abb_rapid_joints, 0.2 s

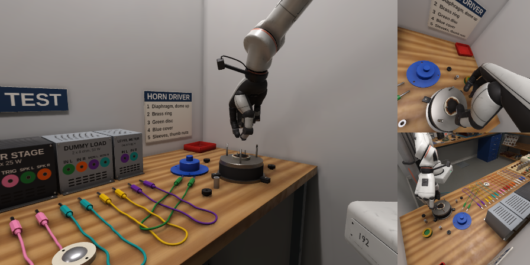R joints 58 3 124 -35 31 36, 315 -450 923, -3 10 -100, 17 -98 -10, 24, tips 22 34 164, 23 97 161, 9 61 103, -14 58 91, -30 56 82. Torso joints 465. Base. Camera 422 260 1038, 4 -99 -14, -100 -4 0
MoveAbsJ [57.8,2.7,123.6,-35.1,31.5,35.7], vmax, fine, tool0;
g_MoveTo 23.9;
Set_thumb [21.8,34.1,163.7];
Set_index [23.0,97.2,161.1];
Set_middle [8.9,61.4,103.1];
Set_ring [-13.7,57.5,91.3];
Set_little [-30.1,55.7,82.2];
Set_torso [464.9];
Set_base [0.0,0.0,0.0];

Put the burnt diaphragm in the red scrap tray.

MoveAbsJ [59.3,2.2,125.9,-24.9,26.6,21.1], vmax, fine, tool0;
g_MoveTo 32.0;
Set_thumb [22.1,28.8,160.9];
Set_index [22.5,103.6,162.1];
Set_middle [8.9,61.6,105.6];
Set_ring [-13.7,56.9,93.7];
Set_little [-29.8,55.5,84.6];
Set_base [0.0,0.1,0.0];
